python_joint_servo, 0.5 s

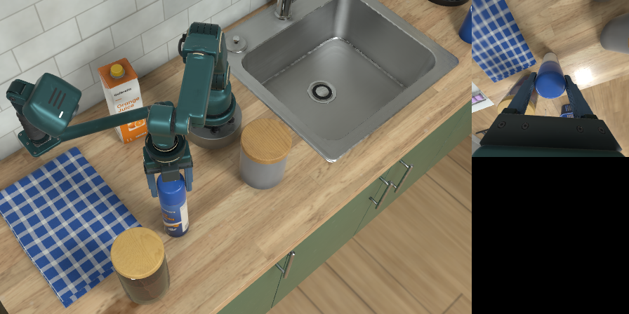R joints 47 20 74 0 86 -19, 168 -244 187, -1 0 -100, 48 88 0, 57. Camera 618 -507 1133, -38 37 -85, 65 76 3
arm.servo_j([0.827, 0.349, 1.296, -0.006, 1.499, -0.330])
arm.gripper.move(0.057)

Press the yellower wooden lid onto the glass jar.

arm.servo_j([0.826, 0.356, 1.205, -0.006, 1.583, -0.330])
arm.gripper.move(0.080)
